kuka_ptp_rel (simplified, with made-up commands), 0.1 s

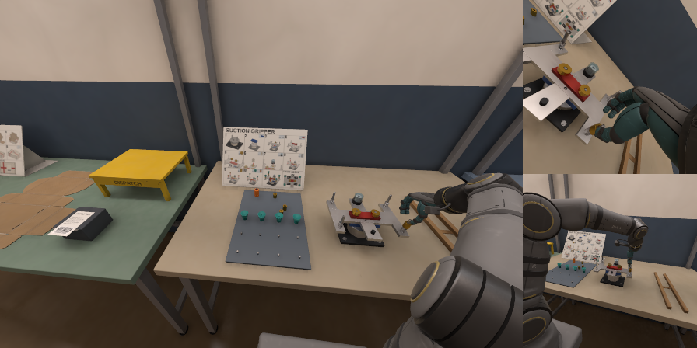R joints 30 7 -15 91 33 58 -58, 441 -247 151, 1 -2 -100, 100 3 1, 28, tips 12 19 105, 20 60 105, 5 60 106. Torso joints 400. Base. Camera 27 167 562, 82 9 -57, 11 -99 0

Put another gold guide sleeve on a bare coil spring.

PTP_REL {A1 -1.94, A2 -1.02, A3 1.41, A4 0.42, A5 -1.57, A6 -0.60, A7 2.70}
GRIP(28.3)
